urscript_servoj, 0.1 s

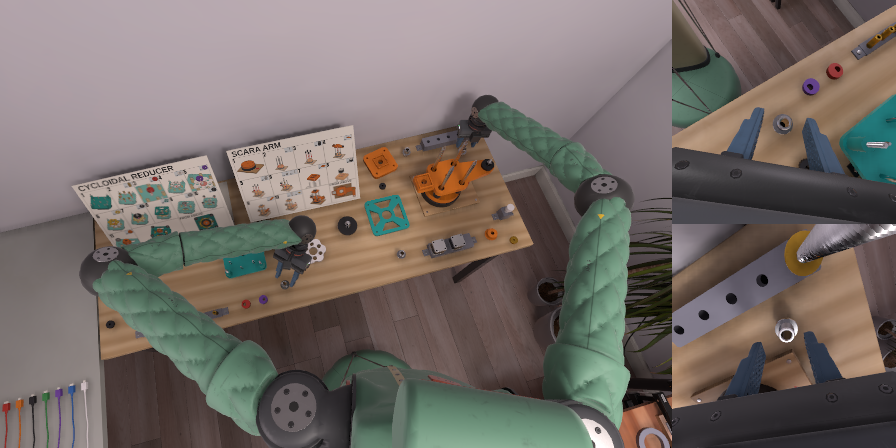R joints 86 23 -120 53 107 -63 22, 1005 -244 75, -1 0 -100, 9 -100 0, 46. L joints 73 64 -108 124 -93 97 37, 429 369 92, -55 26 -79, 44 90 -1, 46. Torso joints 790. Base. Camera 170 178 1329, 35 3 -94, 8 -100 0
servoj([1.5061, 0.3931, -2.0967, 0.9248, 1.8737, -1.0966, 0.3894]) # right
rq_move(149) # right
servoj([1.2726, 1.1249, -1.8887, 2.1652, -1.6300, 1.6870, 0.6441]) # left
rq_move(149) # left
set_torso([0.790])
set_base([0.000, 0.000, 0.0000])

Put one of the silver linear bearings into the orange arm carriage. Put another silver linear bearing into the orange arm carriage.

servoj([1.5031, 0.3912, -2.0960, 0.9195, 1.8745, -1.0964, 0.3861]) # right
servoj([1.2513, 1.1277, -1.9107, 2.1443, -1.6520, 1.6638, 0.6348]) # left
set_torso([0.792])
set_base([0.000, 0.000, 0.0005])
